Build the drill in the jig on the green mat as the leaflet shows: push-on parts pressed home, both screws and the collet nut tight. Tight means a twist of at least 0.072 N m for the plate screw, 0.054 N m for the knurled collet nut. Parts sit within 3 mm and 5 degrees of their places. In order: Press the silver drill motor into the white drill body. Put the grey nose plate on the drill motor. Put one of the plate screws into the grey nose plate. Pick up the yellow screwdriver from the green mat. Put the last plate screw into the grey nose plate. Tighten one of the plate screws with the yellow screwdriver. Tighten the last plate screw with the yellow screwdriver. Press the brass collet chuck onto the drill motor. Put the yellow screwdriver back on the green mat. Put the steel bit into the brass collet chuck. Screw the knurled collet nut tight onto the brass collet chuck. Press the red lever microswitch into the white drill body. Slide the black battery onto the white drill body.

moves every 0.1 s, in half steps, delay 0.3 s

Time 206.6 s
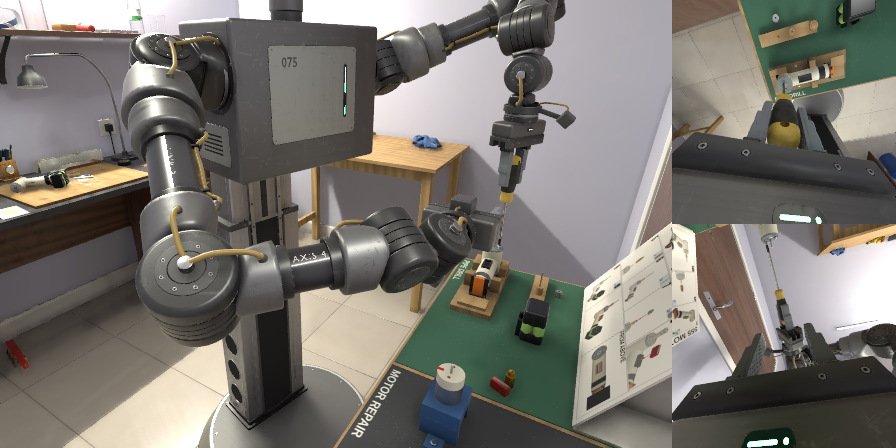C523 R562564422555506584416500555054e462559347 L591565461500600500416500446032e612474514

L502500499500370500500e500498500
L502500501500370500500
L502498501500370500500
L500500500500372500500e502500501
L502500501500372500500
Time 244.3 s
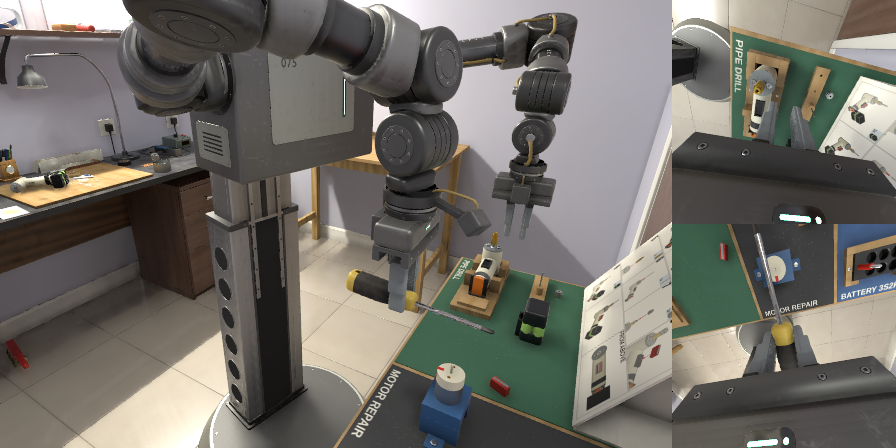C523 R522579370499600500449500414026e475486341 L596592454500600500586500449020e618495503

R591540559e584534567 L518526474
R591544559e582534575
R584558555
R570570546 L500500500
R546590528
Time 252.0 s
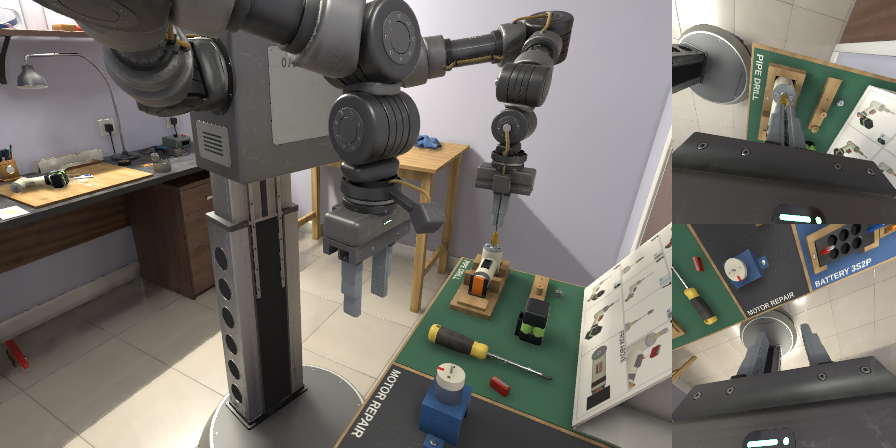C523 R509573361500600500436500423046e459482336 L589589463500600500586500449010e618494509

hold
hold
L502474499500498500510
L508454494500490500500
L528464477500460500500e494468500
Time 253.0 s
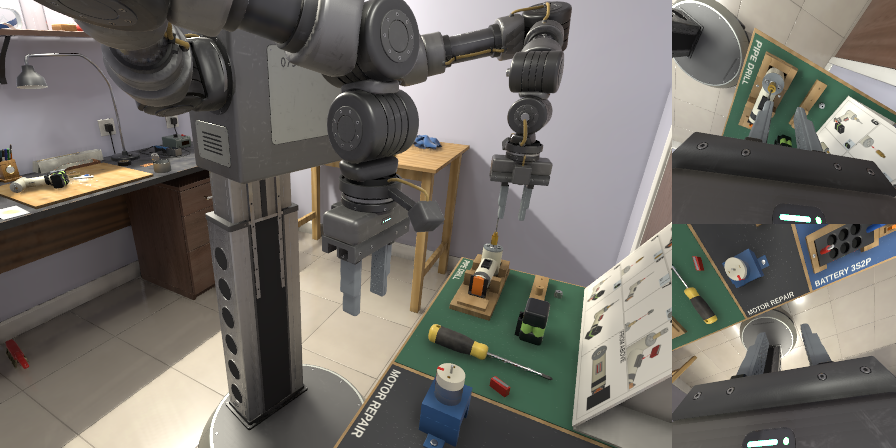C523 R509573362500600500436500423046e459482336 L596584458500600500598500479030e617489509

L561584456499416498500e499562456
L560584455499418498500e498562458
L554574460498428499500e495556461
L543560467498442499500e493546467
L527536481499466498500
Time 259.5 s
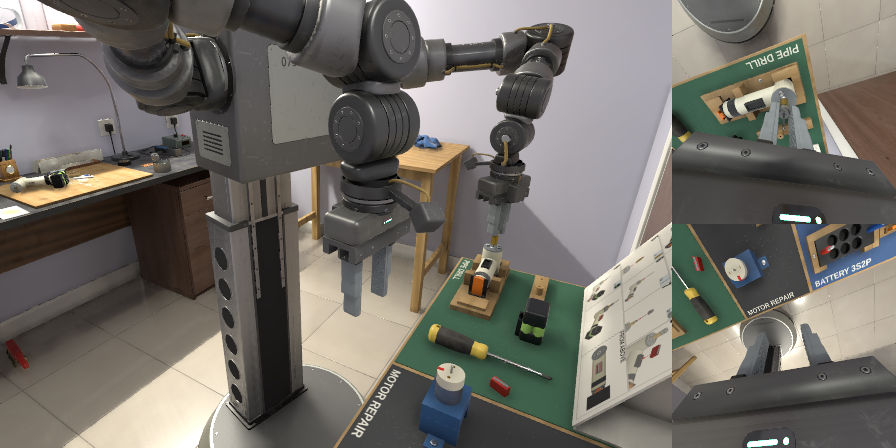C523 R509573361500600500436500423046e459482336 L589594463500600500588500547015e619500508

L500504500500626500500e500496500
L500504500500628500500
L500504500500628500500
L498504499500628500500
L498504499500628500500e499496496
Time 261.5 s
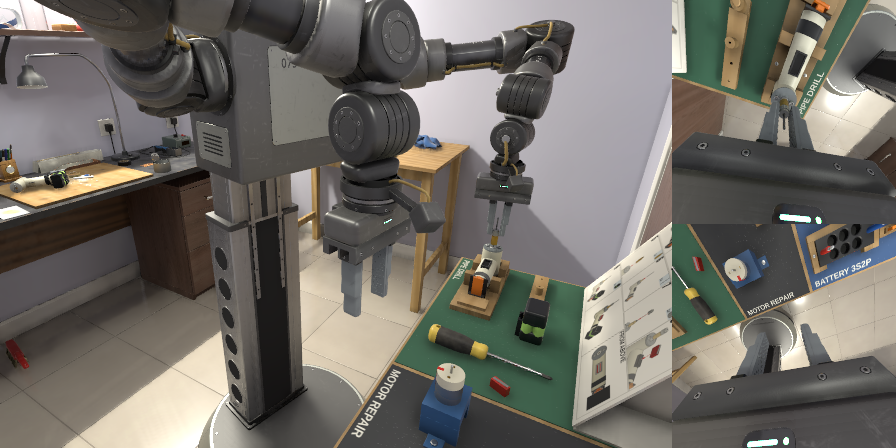C523 R509573361500600500436500423046e458482336 L589595463500600500413500549015e619498508

L500502500500614500500e500496500
L500502500500598500500
L500502500500562500500
hold
hold
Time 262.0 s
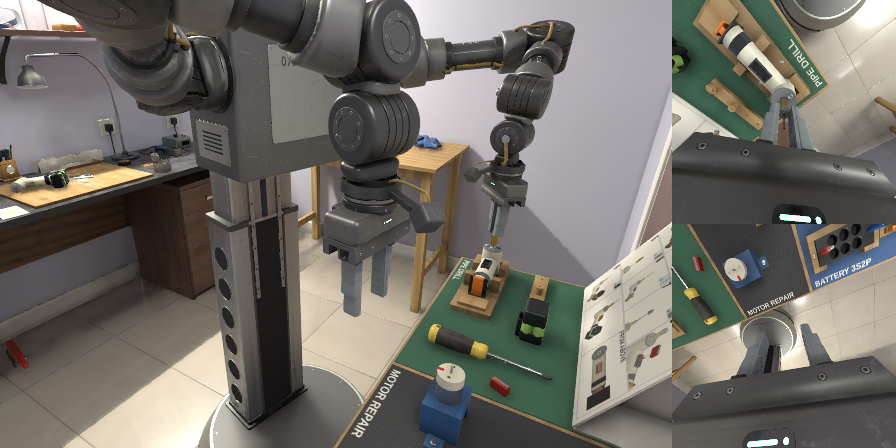C523 R509573361500600500436500423046e459482336 L589595463500600500500500600015e619498508

hold
L500502500500500500510
hold
hold
hold
L500500500500478500500
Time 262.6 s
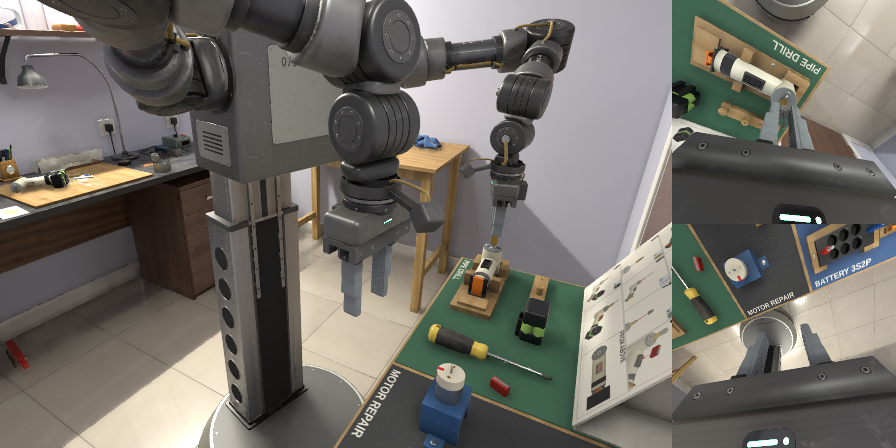C523 R509573361500600500436500423046e459482336 L589595463500600500528500596015e619498508

L498500499500442500500
L498500499500410500500
L500498500498388499500e499498502
L502498501498378499500
L500498500500374500500
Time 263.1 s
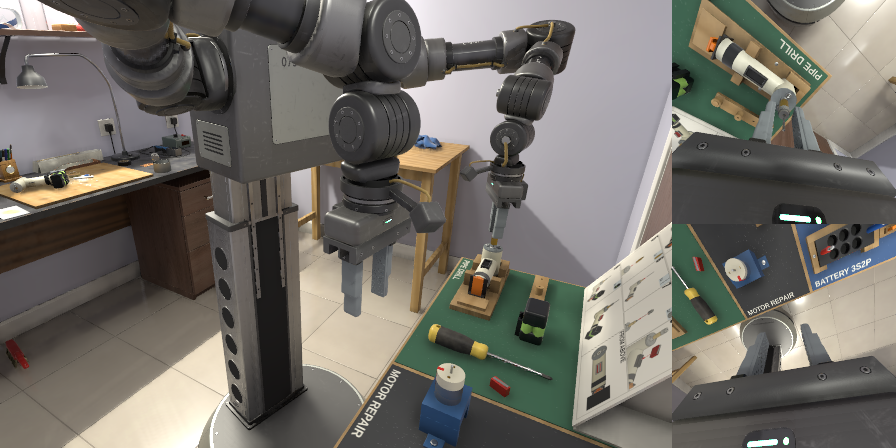C523 R509573361500600500436500423046e459482336 L589595463500600500503500600025e619498507

L498500501499374502500e499502502
L500500500500374500500
L500500500500374500500
L500498500500372500500e500500500
L499500502500372500500
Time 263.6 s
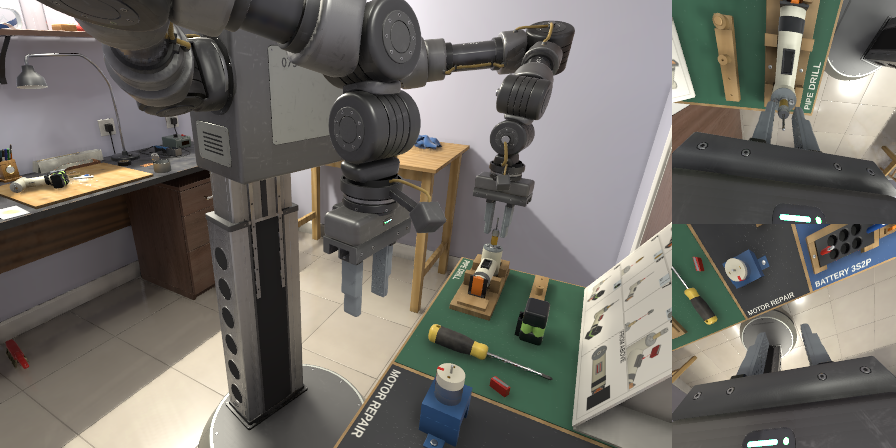C523 R509573361500600500436500423046e459482336 L589595463500600500421500561025e619499508

L500500500500372500500
L500500500500374500500e501496498
L500500500500374500500
L500500500500374500500
L500500500500374500500
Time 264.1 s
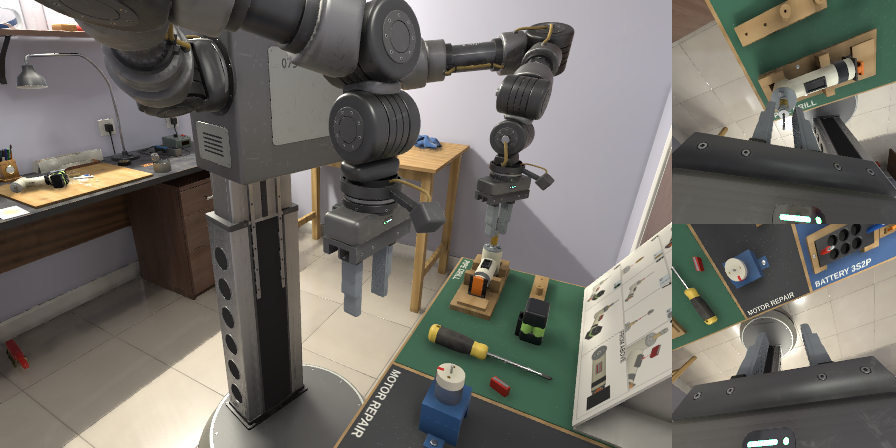C523 R509573361500600500436500423046e458482336 L589595463500600500415500448025e619499508

L500500500500374500500e501498502
L500500500500374500500
L500498500500374500500
L500498500500374500500e500498500
L500500500500372500500
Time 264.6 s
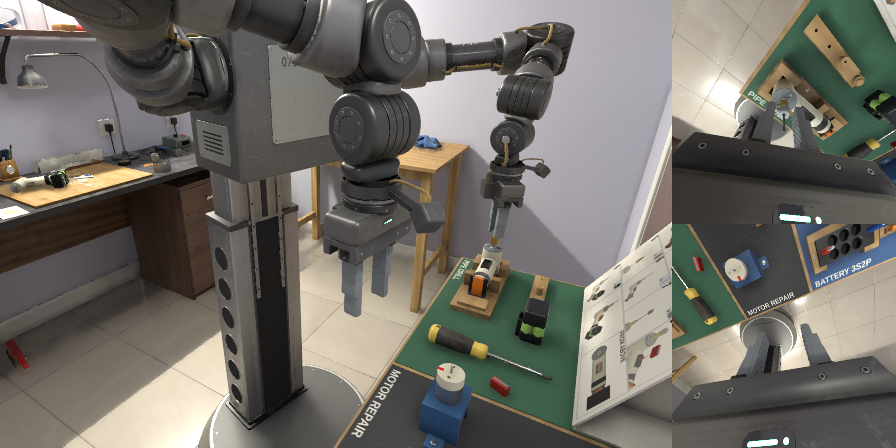C523 R509573361500600500436500423046e459482336 L589595463500600500496500400025e619499508

L500500500500372500500
L499500502500374500500
L498500499500374500500e502498501
L500500500500382500500
L500498500500392500500
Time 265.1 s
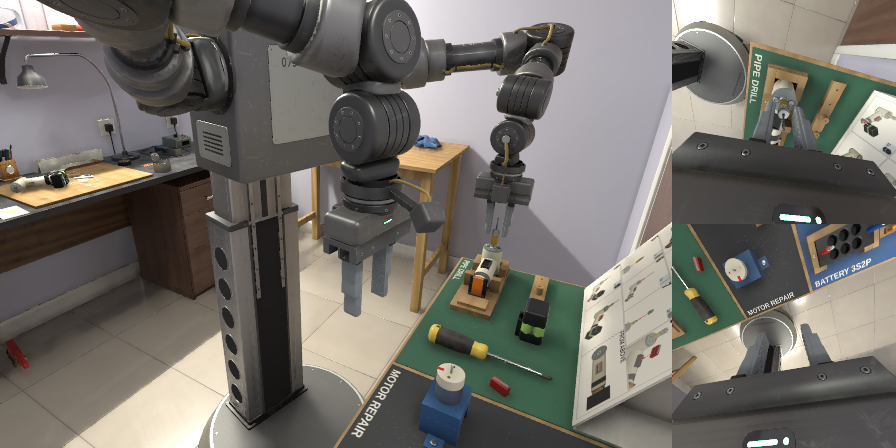C523 R509573361500600500436500423046e459482336 L589595463500600500592500461025e619500508

L500500500500418500475
L500500500498458499500
hold
hold
hold
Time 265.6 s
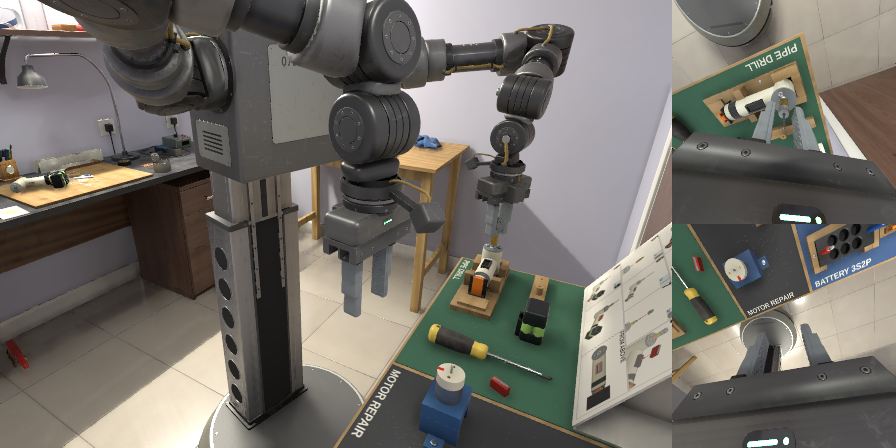C523 R509573361500600500436500423046e459482336 L589595463500600500589500546023e619500508

hold
L499500502500520500500e498496499
L499500502500558500500
L499500502502592501500
L500500500502612501500e499498496
L500500500500622500500
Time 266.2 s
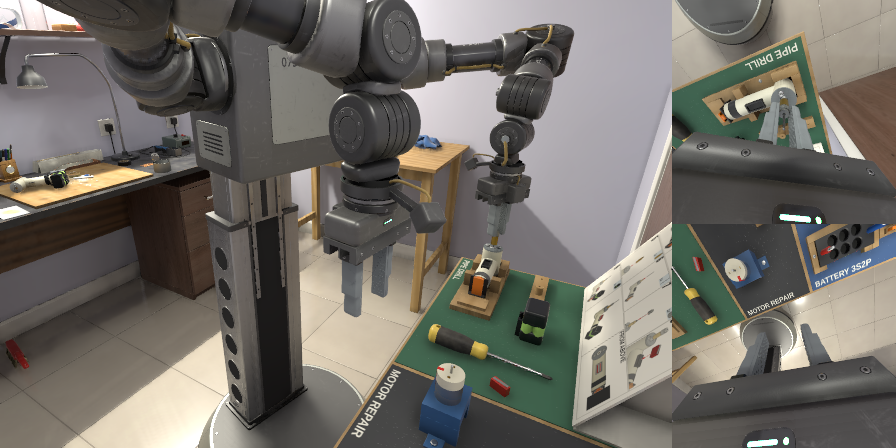C523 R509573361500600500436500423046e459482336 L589595463501600500590500544015e619500509

L500500500500626500500e499496498
L500500500500628500500
L500500500501626498500
L500500500501626498500e499496496
L500500500501628498500
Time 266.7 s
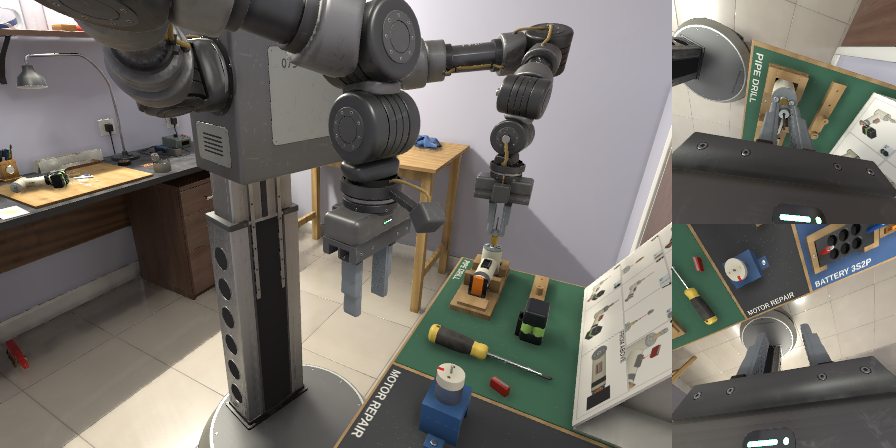C523 R509573361500600500436500423046e458482336 L589595463500600500588500453015e619500509

L500500500500628500500
L500500500500628500500e500500500
L500500500500626500500
L500500500501626498500e500492494
L500502500501626498500
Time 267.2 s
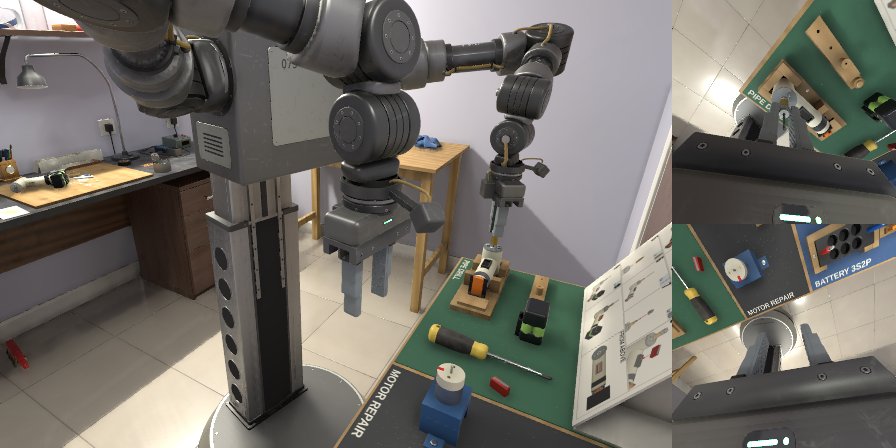C523 R509573361500600500436500423046e458482336 L589595463500600500488500401015e619500509

L500502500500628500500
L500502500500628500500
L500502500500628500500e499496498
L500502500500626500500
L498502499500626500500
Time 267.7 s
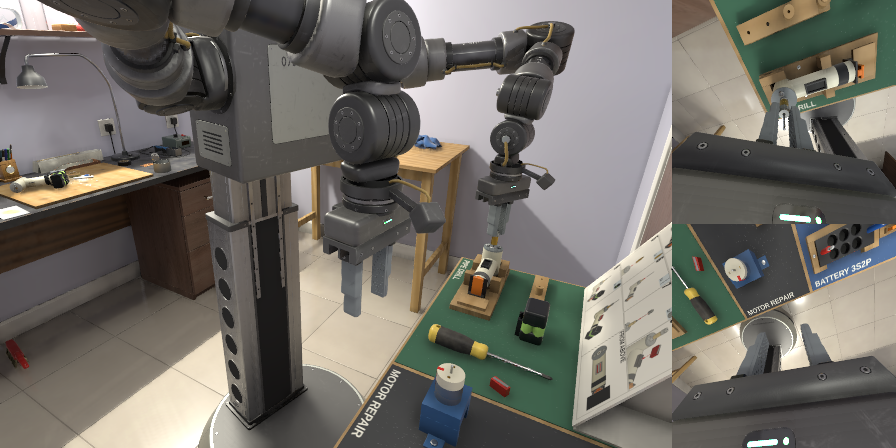C523 R509573361500600500436500423046e459482336 L589595463500600500406500465015e619499508

L498502499500626500500
L498502499500628500500e499498496
L500502500500628500500
L500502500500628500500
L500502500500620500500e500498500
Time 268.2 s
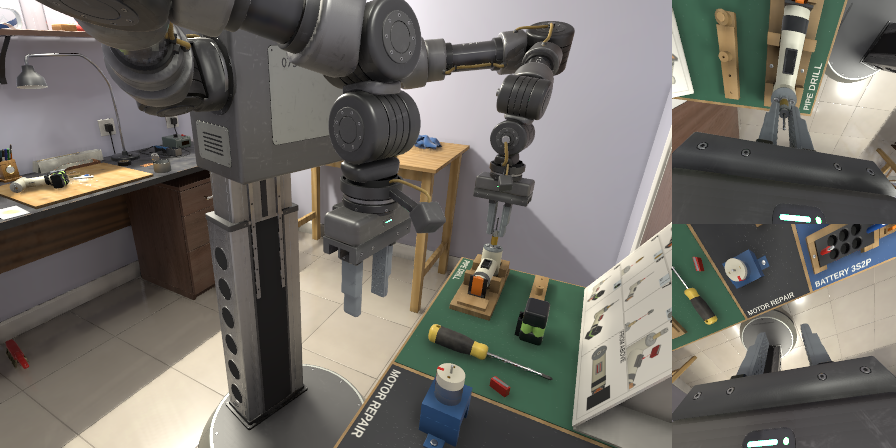C523 R509573361500600500436500423046e459482336 L589595463500600500425500566015e619499508

L500502500500610500500
L500502500500580500500
L500502500500544500500
hold
hold
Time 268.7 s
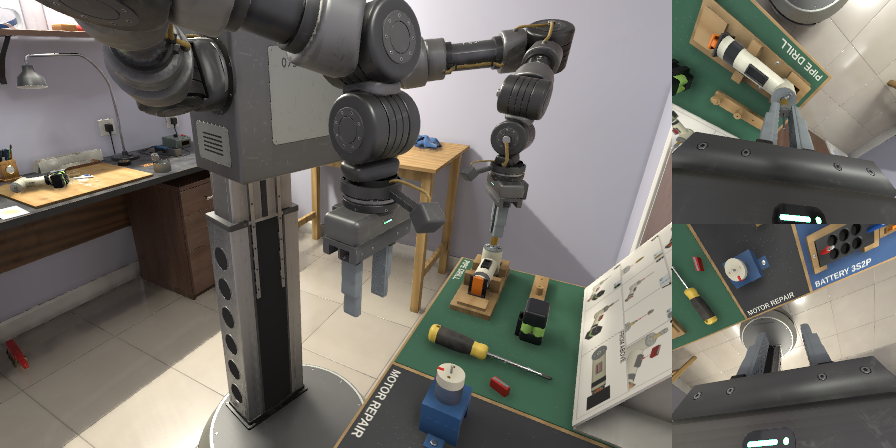C523 R509573361500600500436500423046e459482336 L589595463500600500517500599015e619498508

hold
L499502502500498500510
hold
hold
hold
L498500499498480499500
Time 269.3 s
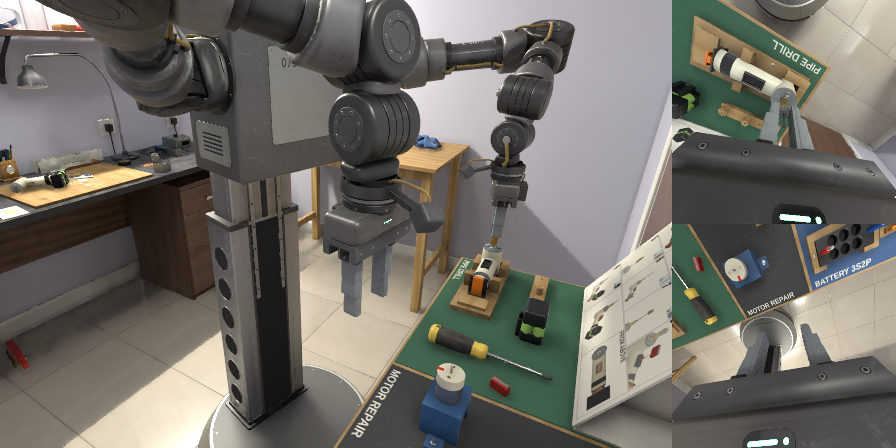C523 R509573361500600500436500423046e459482336 L589595463500600500528500596017e619498508

L498500499498444499500
L500500500500408500500e499500498
L500498500500386500500
L501498498500378500500
L500500500500374500500e501496498
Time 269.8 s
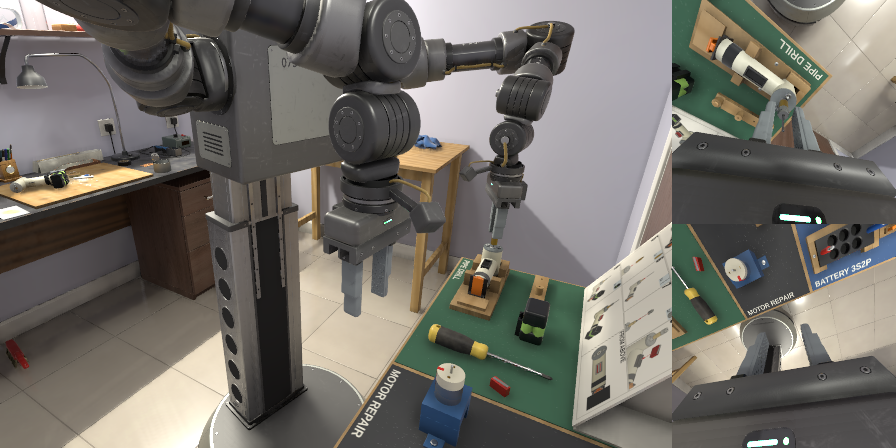C523 R509573361500600500436500423046e459482336 L589595463500600499503501600025e619499508

L500500500500374500500
L500498500500372500500
L500500500499374502500
L500500500500374500500e501500502
L499500502500374500500
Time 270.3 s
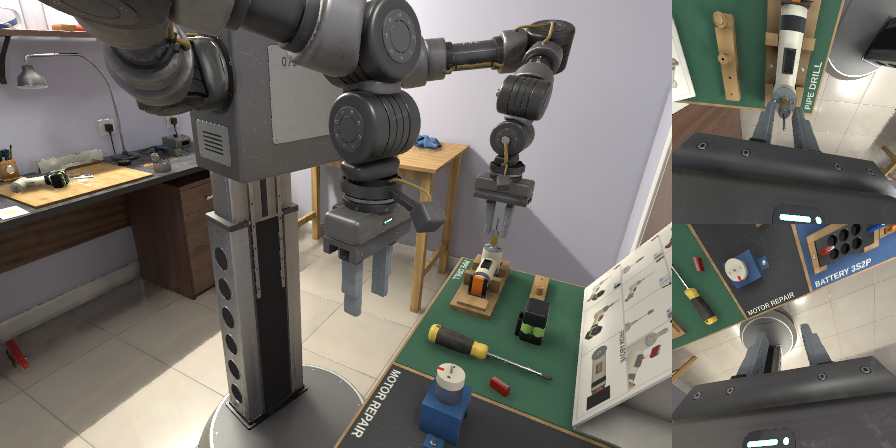C523 R509573361500600500436500423046e459482336 L589595463500600500414500551025e619498507

L500500500500372500500
L500500500500372500500e500500500
L500500500500374500500
L500498500500374500500
L499500502500374500500e500500500
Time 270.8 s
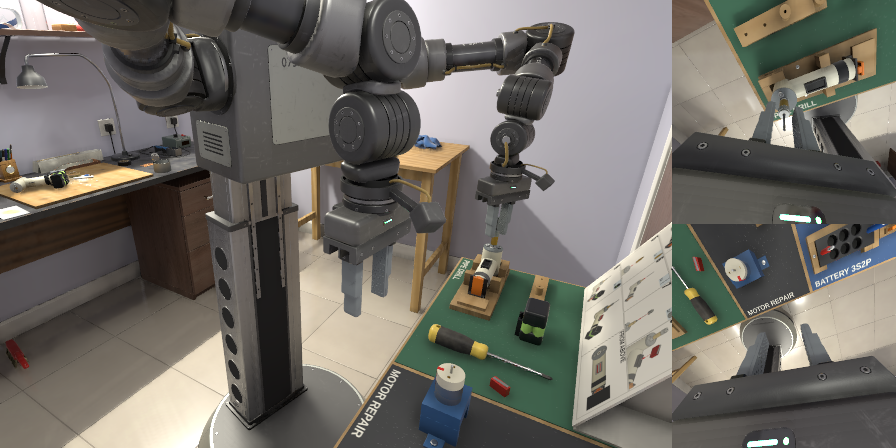C523 R509573361500600500436500423046e459482336 L589595463500600500415500448025e619499508

L499500502500374500500
L498500499500374500500
L498500499500374500500e500502500
L500498500500372500500
L500498500500372500500
